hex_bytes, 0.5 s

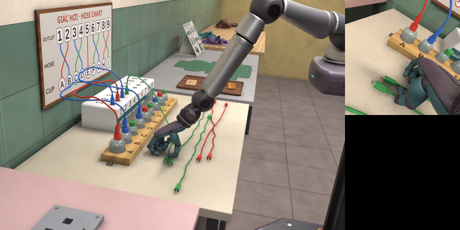R 5 569 1093, -3 97 -22, -99 1 16, 14, tips 17 26 106, 17 68 108, 7 43 74, -10 40 66, -21 39 59. Base. Camera 566, 2 35 94, 100 -6 0

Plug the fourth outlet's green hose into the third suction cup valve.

8007FF7FF800800800DA6800800800800800800800800800800800800800800800800800800
